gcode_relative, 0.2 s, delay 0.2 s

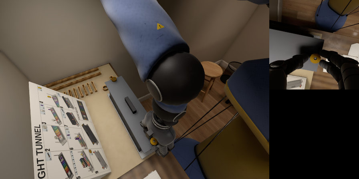R 452 -46 156, 1 0 -100, -50 87 0, 29, tips 0 -27 176, 15 24 178, -15 25 178. Base. Camera 549 94 663, -9 -62 -78, -99 13 1

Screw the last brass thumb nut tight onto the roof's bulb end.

G91 G1 X0.1 Y1.0 Z-0.2 A-0.2 B-0.3 C19.9 S29.1
